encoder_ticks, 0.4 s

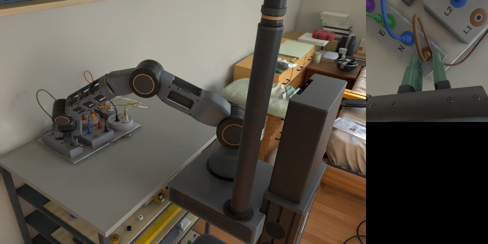R joints -27 58 65 -31 51 87, 643 211 75, 32 -28 -90, -67 -75 0, 20. Torso joints 518. Base. Camera -283 806 772, 48 -72 -50, -82 -58 4
1743,2706,2790,1700,2630,3036,20,518,0,0,2048

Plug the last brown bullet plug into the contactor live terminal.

1770,2533,2971,1743,2554,2840,31,518,0,0,2048
